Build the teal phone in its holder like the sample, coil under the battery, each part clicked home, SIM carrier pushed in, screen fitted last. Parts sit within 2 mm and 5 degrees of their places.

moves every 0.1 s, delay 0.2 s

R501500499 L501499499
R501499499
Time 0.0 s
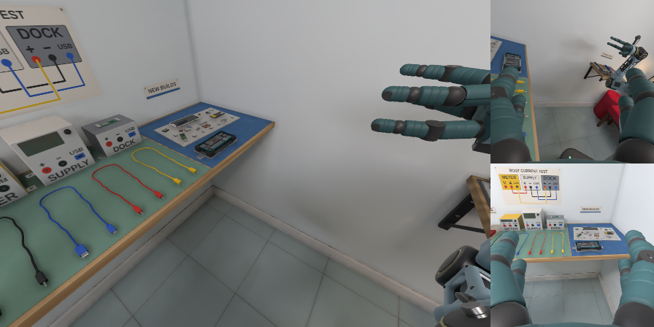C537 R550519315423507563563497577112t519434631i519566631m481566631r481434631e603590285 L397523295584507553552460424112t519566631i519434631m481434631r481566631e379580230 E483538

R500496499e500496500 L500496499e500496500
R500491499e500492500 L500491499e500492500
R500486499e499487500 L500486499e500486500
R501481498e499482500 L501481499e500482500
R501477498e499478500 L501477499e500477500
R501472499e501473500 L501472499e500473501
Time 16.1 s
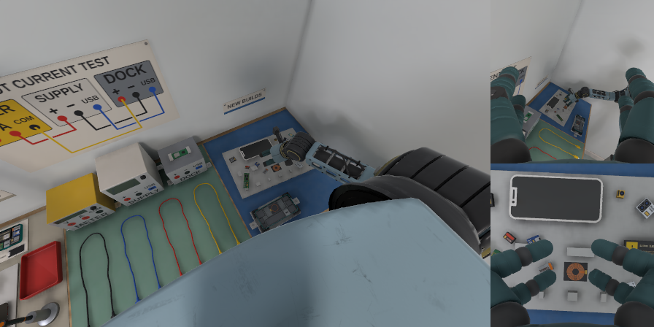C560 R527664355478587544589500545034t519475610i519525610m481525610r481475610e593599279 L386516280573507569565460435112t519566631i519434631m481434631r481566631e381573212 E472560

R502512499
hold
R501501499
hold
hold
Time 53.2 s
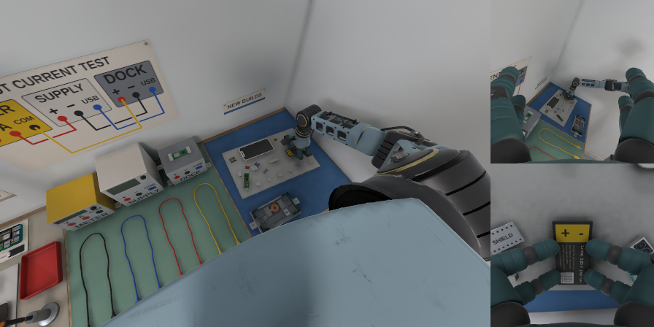C560 R555677369500600500459500591023t519480610i519520610m481520610r481480610e587588308 L386516279573507569565460435112t519566631i519434631m481434631r481566631e382573212 E472560

Rt500506496i500490494m500490494r500509494
R500498499
R501495499
R501492499
R501489499
R500487499
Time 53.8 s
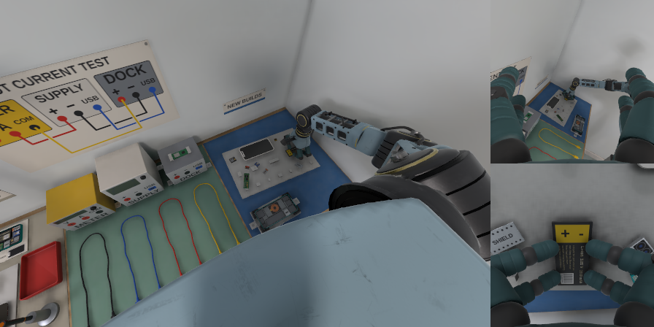C560 R555677369500600500459500591024t519480609i519520609m481520609r481480609e587588308 L386516279573507569565460435112t519566631i519434631m481434631r481566631e382573212 E472560

R500487499
R500490499
hold
hold
hold
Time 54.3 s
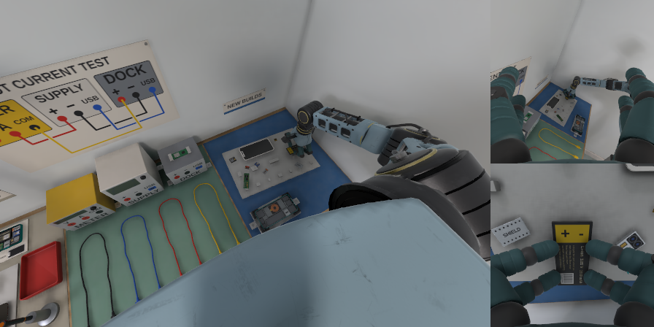C560 R555672369500600500459500591024t519480609i519520609m481520609r481480609e589585308 L386516279573507569565460435112t519566631i519434631m481434631r481566631e382573212 E472560

R497494491
R492489480
R486486465500499500500
R480487451500498500500
R474489438500497500500e521481490
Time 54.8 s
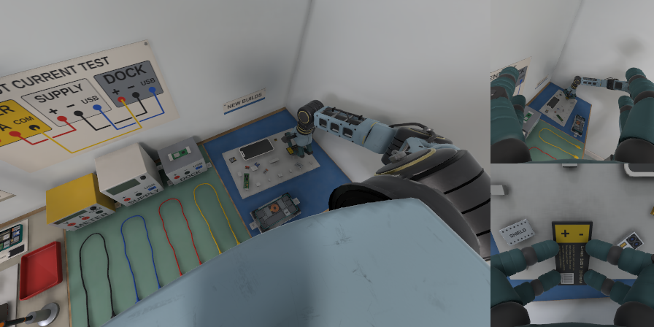C560 R554670366500600500459500591024t519480609i519520609m481520609r481480609e591584307 L386516279573507568565460435112t519566631i519434631m481434631r481566631e382573212 E472560

R470492428500497501500
R468495422499497501500
R467499420499497501500
R466501420499497501500
R467504421499497501500
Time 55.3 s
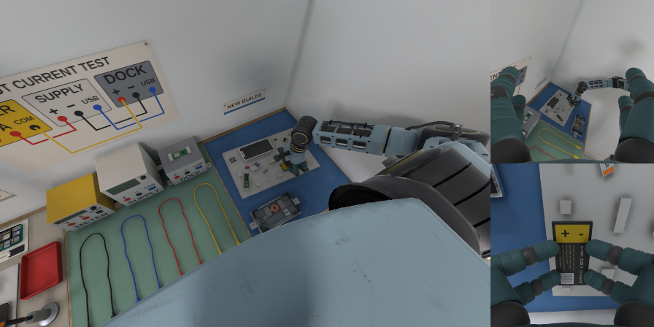C560 R543666342500600501456499590023t519480609i519520609m481520609r481480609e600577303 L386516279573507568565460435112t519566631i519434631m481434631r481566631e382573212 E472560

R470506429500497501500
R475507440
R481509456500498500500
R487510469
R493508483499499500500
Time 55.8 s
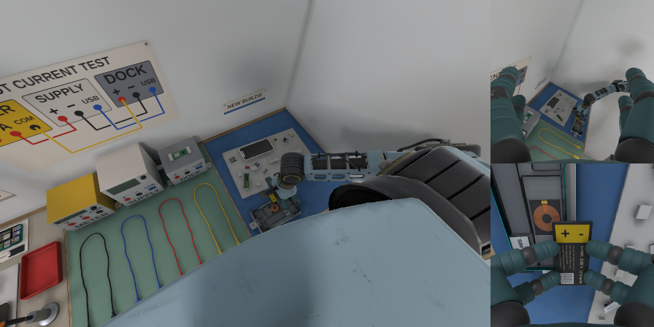C560 R530668311500600502452498588023t519480609i519520609m481520609r481480609e600583297 L386516280573507568565460435112t519566631i519434631m481434631r481566631e382573212 E472560

hold
hold
hold
hold
hold
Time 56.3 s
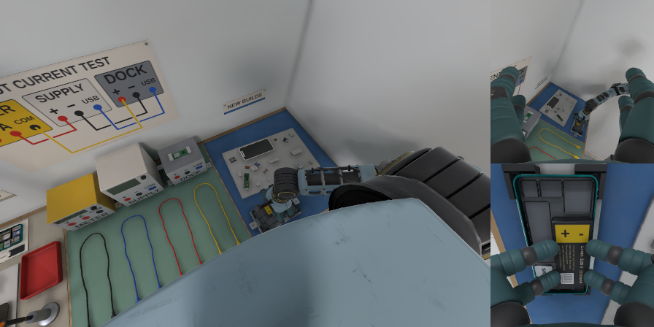C560 R526671303500600501451499587023t519480609i519520609m481520609r481480609e598588294 L386516280573507569565460435112t519566631i519434631m481434631r481566631e382573212 E472560

hold
R502500500
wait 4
R501501499501500500500
R501503499
R501505499
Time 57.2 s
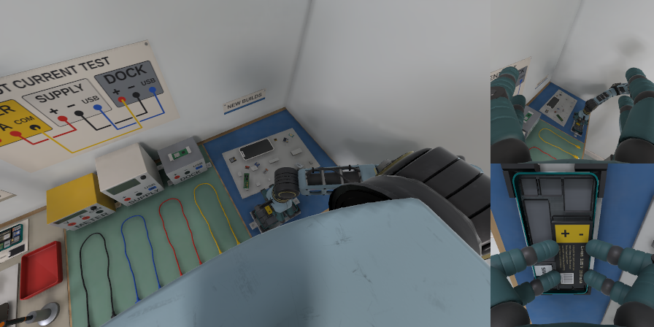C560 R527671303500600501451499587023t519480609i519520609m481520609r481480609e598588294 L386516280573507569565460435112t519566631i519434631m481434631r481566631e382573212 E472560

R501506499
R501505499
hold
R501502499
hold
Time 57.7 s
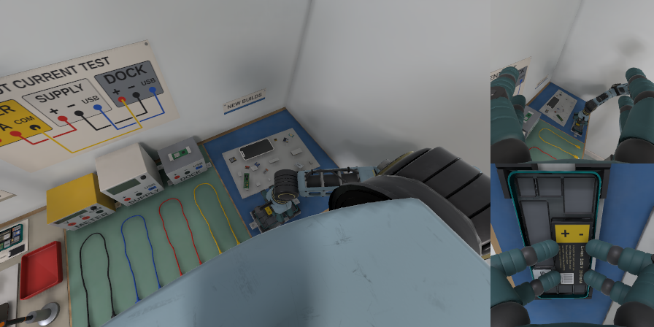C560 R527673303500600501451499587023t519480609i519520609m481520609r481480609e597589293 L386516280573507569565460435112t519566631i519434631m481434631r481566631e382573212 E472560

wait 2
Rt500504498i500492495m500492495r500507496
Rt500501500i500497499m500497499r500502499
Rt500499500i500501500m500501500r500499500
Rt500497500i500504500m500504500r500497500
Rt500496500r500496500
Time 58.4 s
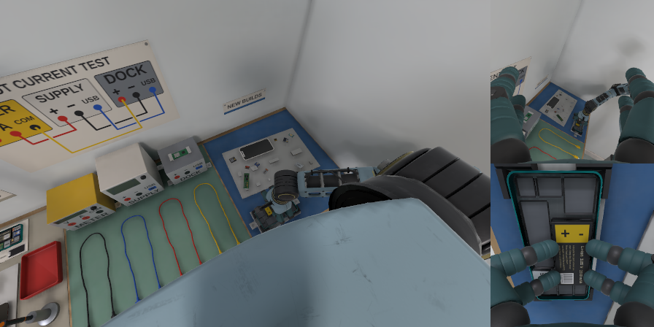C560 R527673303500600501451499587024t519480609i519520609m481520609r481480609e597589293 L386516280573507569565460435112t519566631i519434631m481434631r481566631e382573212 E472560

hold
Rr500498500
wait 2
R501497499
R501495499
R501493499
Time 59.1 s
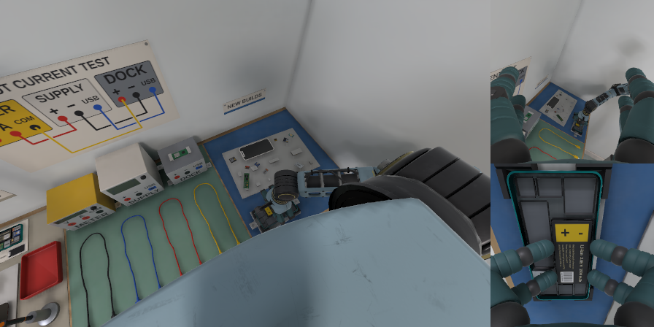C560 R527673303500600501451499587032t519476609i519524609m481524609r481476609e597589293 L386516280573507569565460435112t519566631i519434631m481434631r481566631e382573212 E472560

R501492500
hold
R501496500
hold
hold
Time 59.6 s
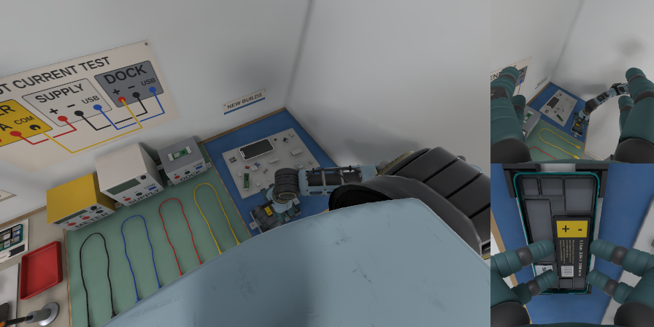C560 R527671303500600501451499587032t519476609i519524609m481524609r481476609e598588294 L386516280573507569565460435112t519566631i519434631m481434631r481566631e382573212 E472560

hold
Rt500505500i500495500m500495500r500505500
hold
Rt500505500i500495500m500495500r500505500
Rt500505500i500495500m500495500r500505500
Rt500505500i500495500m500495500r500505500
Rt500505500i500495500m500495500r500505500
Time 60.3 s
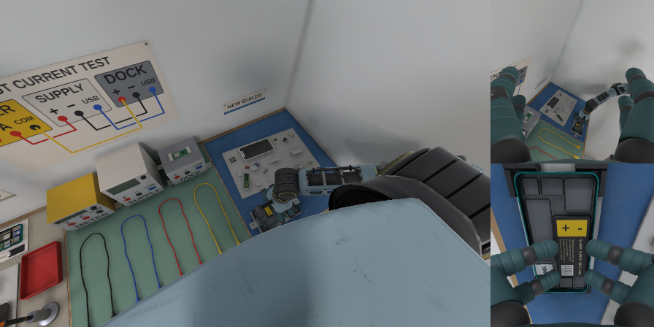C560 R527670303500600501451499587023t519481609i519520609m481520609r481480609e598588294 L386516280573507569565460435112t519566631i519434631m481434631r481566631e382573212 E472560

Rt500505500i500495500m500495500r500505500
Rt500505500i500495500m500495500r500505500
Rt500505500i500495500m500495500r500505500
Rt500505500i500495500m500495500r500505500
Rt500505500i500495500m500495500r500505500
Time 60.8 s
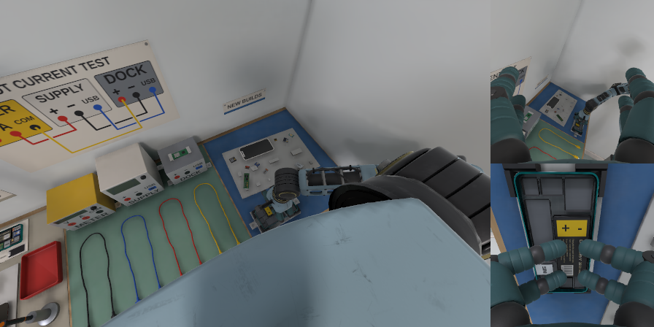C560 R527670303500600501451499587009t519488609i519513609m481513609r481487609e598588294 L386516280573507569565460435112t519566631i519434631m481434631r481566631e382573212 E472560

Rt500505500i500495500m500495500r500505500
R501501499t500501500i500499500m500499500r500501500
R501503499499501500500t500502499i500496498m500497498r500503498
R500506499t500502498m500497498r500503498
R500507500499501500500
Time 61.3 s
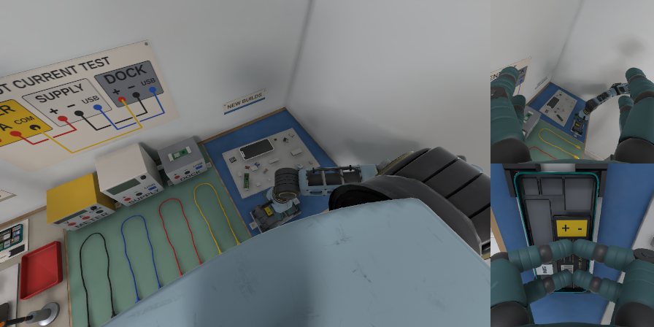C560 R527670303500600501451499587000t519494610i519508610m481507610r481493610e598588294 L386516280573507569565460435112t519566631i519434631m481434631r481566631e382573212 E472560

R501508500
R501508500
R501508499
R500508499
R501510499t500503499i500496498m500497498r500503498
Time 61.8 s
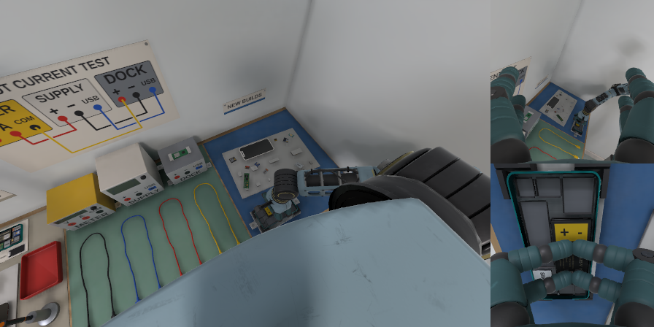C560 R527673303500600500452500588000t519494609i519507609m481506609r481493609e597589293 L386516280573507569565460435112t519566631i519434631m481434631r481566631e382573212 E472560

R501511499t500504497i500494496m500494496r500506496
R501511499t500505497i500492495m500493495r500507495
R502510499m500493496r500507496
Ri500493497
R502504499t500504499
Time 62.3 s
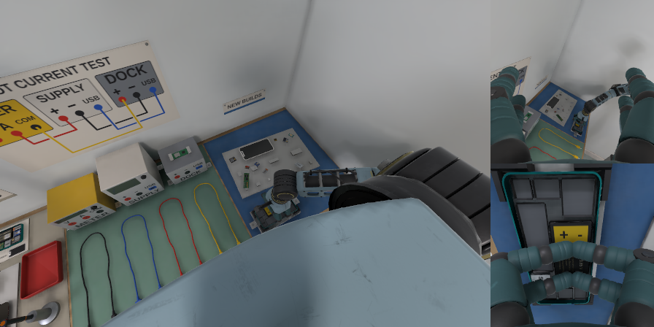C560 R527675304500600501452499588000t519495607i519506607m481505607r481494607e597590294 L386516280573507569565460435112t519566631i519434631m481434631r481566631e382573213 E472560

R502499499
R502493499
R502488499
R501481499
R501479499
R501484499
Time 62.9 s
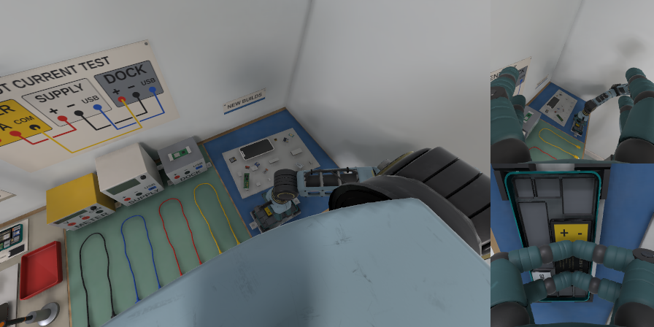C560 R527673303500600500452500588000t519495608i519506608m481505608r481494608e597589293 L386516280573507569565460435112t519566631i519434631m481434631r481566631e382573212 E472560

hold
hold
hold
Rt500504498i500494496m500495497r500505497
Rt500501500i500499499m500499500r500501500
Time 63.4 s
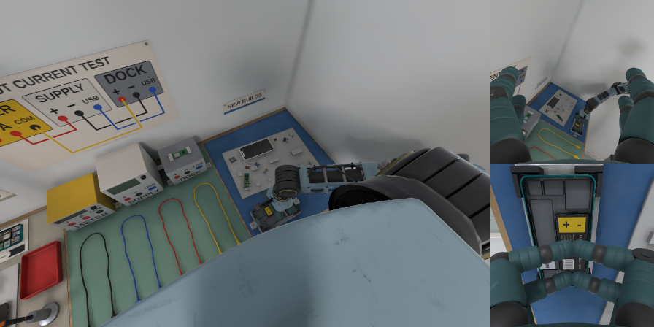C560 R527667303500600500452500588000t519495608i519506608m481505608r481494608e599587295 L386516280573507569565460435112t519566631i519434631m481434631r481566631e382573212 E472560

R499496502500498500500t500499500i500500499m500501500r500499500
R495490506499493500500t500494500i500505500m500506500r500494500
R488485514498486500500t500488500i500510500m500511500r500489500
R479484522497476500500t500488500i500511500m500511500r500489500
R471488531496467501500
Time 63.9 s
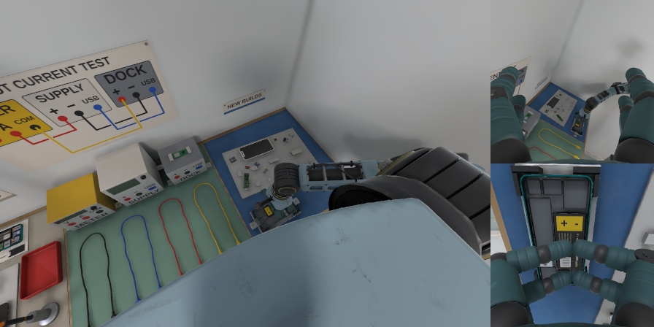C560 R526665305500600500448500586001t519492609i519509609m481509609r481491609e598587295 L386516280573507569565460435112t519566631i519434631m481434631r481566631e382573212 E472560

R465493537495460502500t500497500
R461500542494456503500r500499500
R459506544494453504500
R461514541495456504500t500501500i500499500m500499500r500501500
R467520534496462504500
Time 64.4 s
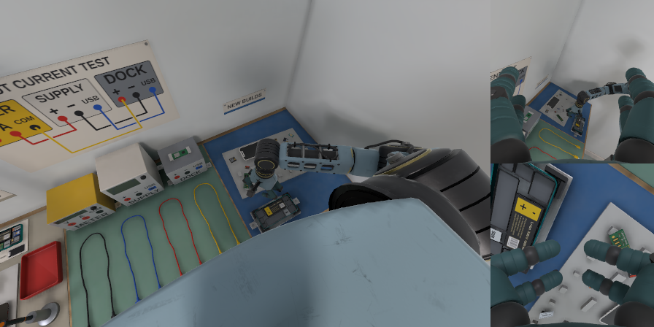C560 R513662319500600493413504549020t519482609i519519609m481518609r481482609e587592303 L386516280572507569565460435112t519566631i519434631m481434631r481566631e382573212 E472560

R476523525498472504500
R486522515499482503500
R494518507500491502500
hold
hold
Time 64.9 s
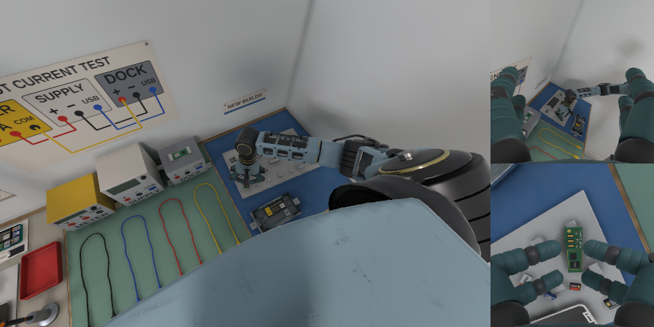C560 R501671330500599487400501505019t519483609i519518609m481517609r481483609e571597310 L386516279572507569565460435112t519566631i519434631m481434631r481566631e382573212 E472560

R501501500
hold
hold
R501504500
R502509500
R502512500
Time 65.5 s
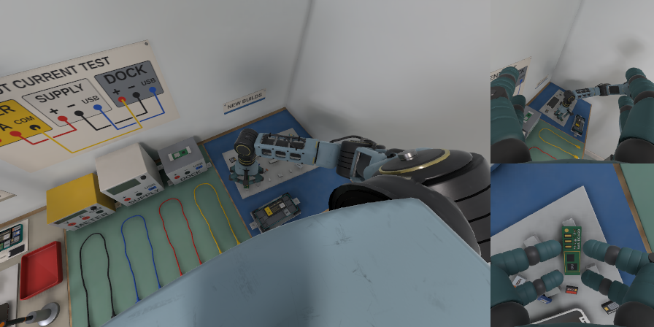C560 R500673331500599487400500504019t519483609i519518609m481517609r481483609e569597310 L386516279573507569565460435112t519566631i519434631m481434631r481566631e382573212 E472560

R502512499
R501510499
R501508499
hold
hold
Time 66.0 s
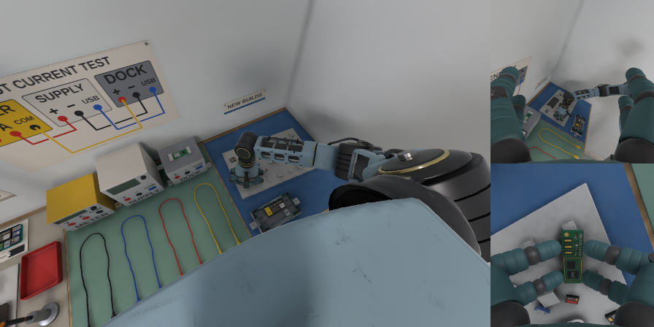C560 R501677331500599487400500504019t519483609i519518609m481517609r481483609e568599309 L386516279573507569565460435112t519566631i519434631m481434631r481566631e382573212 E472560

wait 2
Rt500505500i500495500m500495500r500505500
hold
Rt500505500
Rt500505500i500495500m500495500r500505500
Rt500501499i500498499m500498499r500502499
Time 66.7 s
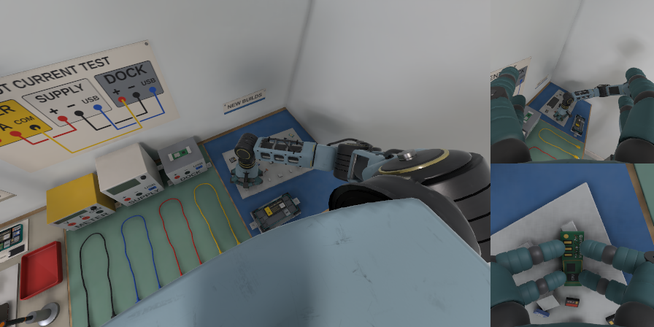C560 R501678331500599487400500504012t519486609i519515609m481514609r481486609e567599309 L386516279573507569565460435112t519566631i519434631m481434631r481566631e382573212 E472560

Rt500503497i500495496m500495496r500505496
Rt500505495i500492493m500492493r500508494
Rm500491494r500508494
R501499500i500492494
R501496500
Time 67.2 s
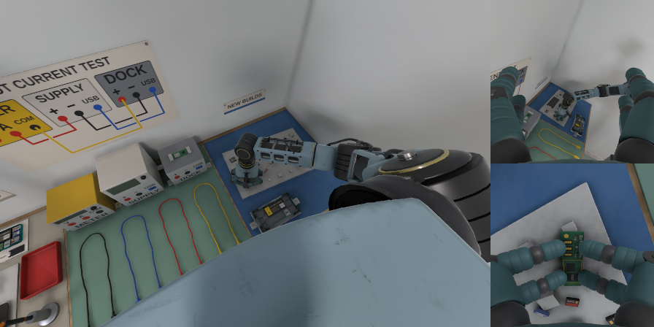C560 R501678331500599487400500504011t519487609i519514609m481514609r481486609e567599309 L386516279573507569565460435112t519566631i519434631m481434631r481566631e382573212 E472560

R501492500
R501489499
R501488499
R501488499
R501490499
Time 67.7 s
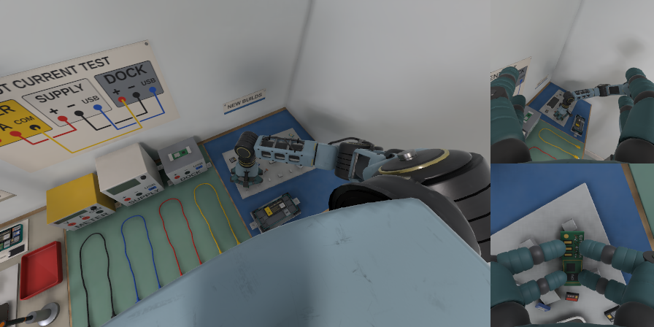C560 R501675331500599488400500504011t519487609i519514609m481514609r481486609e568598309 L386516279573507569565460435112t519566631i519434631m481434631r481566631e382573212 E472560

hold
hold
hold
hold
R504494495501492501500
R508489490501484502500
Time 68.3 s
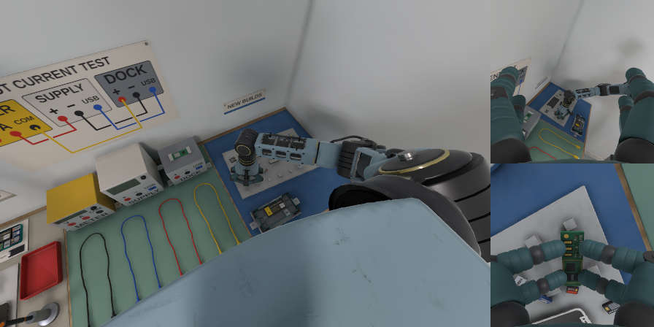C560 R501673331500599487400500504011t519487609i519514609m481514609r481486609e569597310 L386516279573507569565460435112t519566631i519434631m481434631r481566631e382573212 E472560

R514487482502472503500
R518488476502463504500
R522491471503454505500
R525493467503447505500
R527495465503443505500
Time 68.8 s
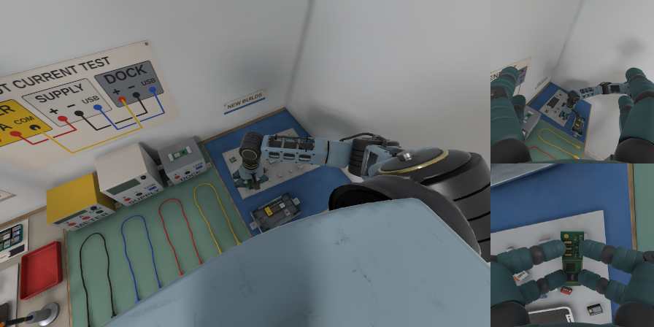C560 R505668325500600490404497471011t519487609i519514609m481514609r481486609e575595310 L386516279573507568565460435112t519566631i519434631m481434631r481566631e382573212 E472560

R528496463502441504500
R528498463502441503500
R527500463503441503500
R527502463503441502500
R527504464503442502500
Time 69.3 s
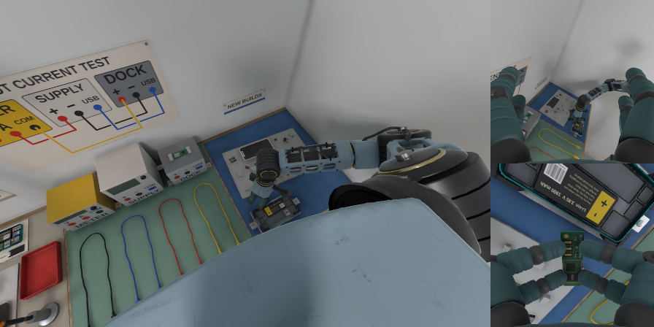C560 R516667311500600495458495409011t519487609i519514609m481514609r481486609e587587309 L386516279573507568565460435112t519566631i519434631m481434631r481566631e382573212 E472560

R525506467502447501500
R522508472502455500500
R516509479501466500500
R512509485501476500500
R507507491500486500500
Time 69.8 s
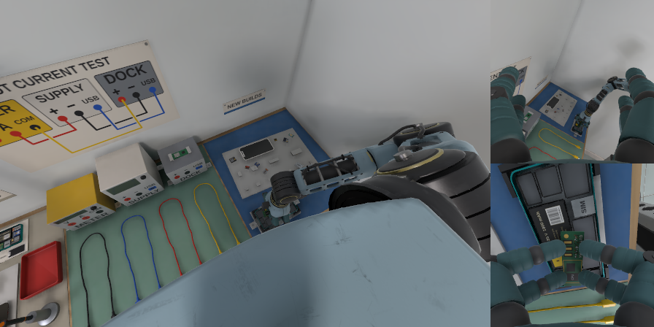C560 R526669298500600499533499406011t519487609i519514609m481514609r481486609e594581307 L386516280573507568565460435112t519566631i519434631m481434631r481566631e382573212 E472560

R504504495500493500500
hold
hold
hold
R500501499
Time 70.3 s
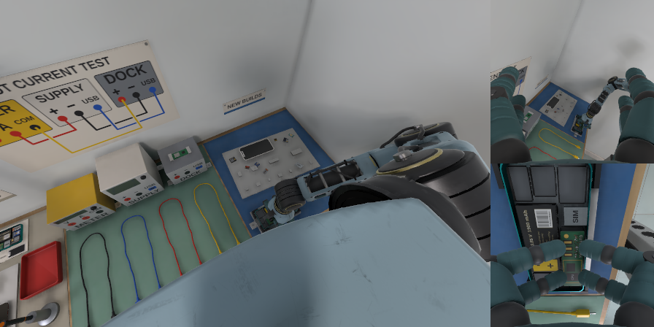C560 R528671294500600499549499413011t519487609i519514609m481514609r481486609e595581307 L386516280573507569565460435112t519566631i519434631m481434631r481566631e382573212 E472560

R500503499500500501500
R500505499
R500505499
R501504499
R501503499
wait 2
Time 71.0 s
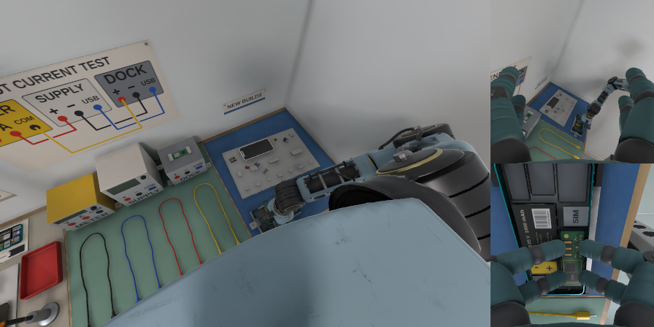C560 R528673294499600499549500413011t519487609i519514609m481514609r481486609e594581306 L386516280573507569565460435112t519566631i519434631m481434631r481566631e382573212 E472560

hold
Rt500504498i500494496m500493495r500506496
Rt500501500i500498499m500498499r500502499
Rt500499500i500501500m500501500r500499500
Rt500497500i500503500m500503500r500497500
hold
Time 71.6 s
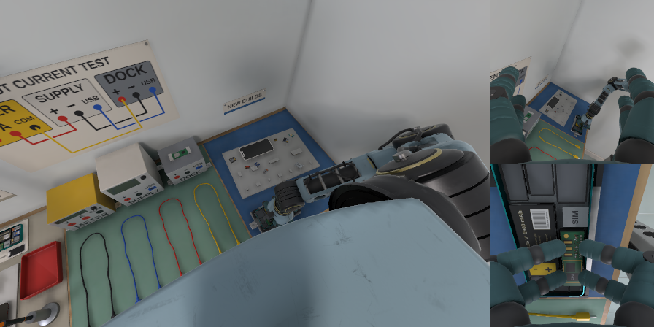C560 R528674294499600499549500413011t519487609i519514609m481514609r481486609e594582306 L386516280573507569565460435112t519566631i519434631m481434631r481566631e382573212 E472560

hold
Rt500499500
R501498499
R501496499
R501493499
R500492500
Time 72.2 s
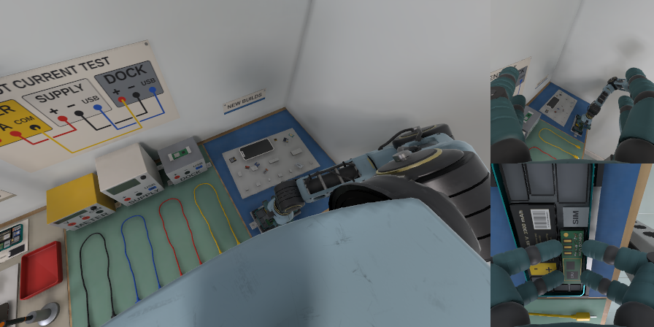C560 R528673294499600499549500413017t519483609i519517609m481516609r481484609e594582306 L386516280573507569565460435112t519566631i519434631m481434631r481566631e382573212 E472560

R501494500
hold
R501499499
hold
hold
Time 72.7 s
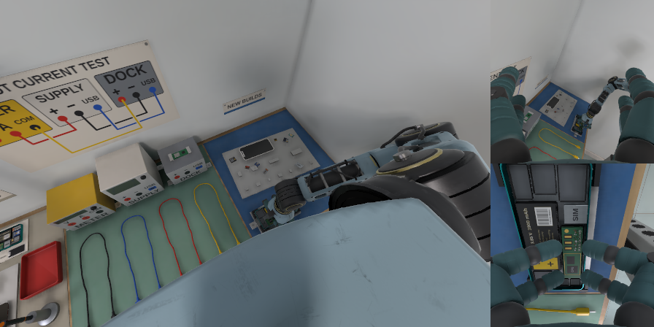C560 R528671294499600499549500413017t519483609i519517609m481517609r481483609e595580307 L386516280573507569565460435112t519566631i519434631m481434631r481566631e382573212 E472560

Rt500505500i500495500m500495500r500505500
hold
Rt500505500i500495500m500495500r500505500
Rt500505500i500495500m500495500r500505500
Rt500505500i500495500m500495500r500505500
Rt500505500i500495500m500495500r500505500
Rt500505500i500495500m500495500r500505500
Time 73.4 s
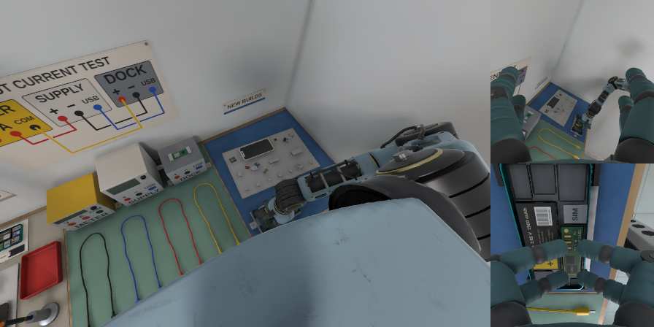C560 R528671294499600499549500413007t519488609i519512609m481512609r481488609e595580307 L386516280573507569565460435112t519566631i519434631m481434631r481566631e382573212 E472560

Rt500501499i500499499m500499499r500501499
R499501499t500502498i500497498m500497498r500504498
R497504498501501499500t500502498i500497498m500497498r500503498
R496506497
R497508497
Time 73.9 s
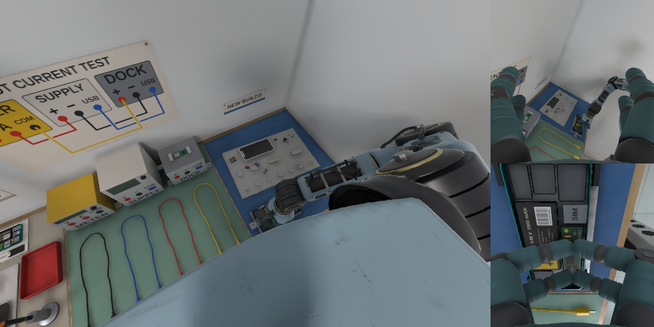C560 R528671294499600499549500413000t519494609i519508609m481507609r481493609e595581307 L386516280573507569565460435112t519566631i519434631m481434631r481566631e382573212 E472560

R500508498
R501508499
R501508500
R501509500
R501510500t500503498i500495497m500495497r500505497
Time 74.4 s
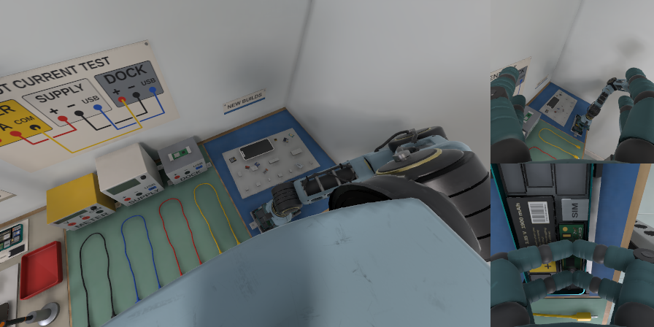C560 R527674293500600500548500412000t519494609i519507609m481506609r481494609e593583306 L386516280573507569565460435112t519566631i519434631m481434631r481566631e382573212 E472560

R501511500t500505497i500492495m500492495r500507495
R502511500
R502510500i500493497m500493497
R502506500r500507497
R502501500
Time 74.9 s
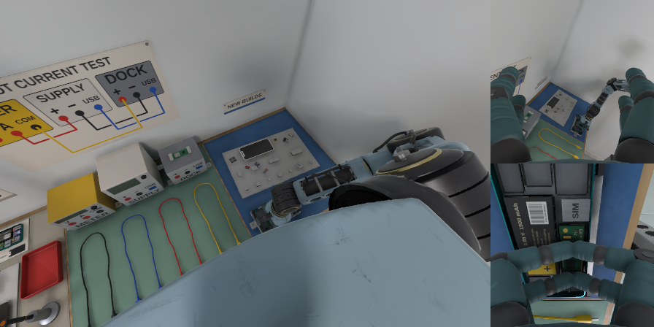C560 R526675294500600500548500412000t519495606i519506606m481505606r481495606e592584307 L386517280573507569565460435112t519566631i519434631m481434631r481566631e382573213 E472560

R502496500
R502490500
R502484500
R501479499i500493495m500493495
R501481499
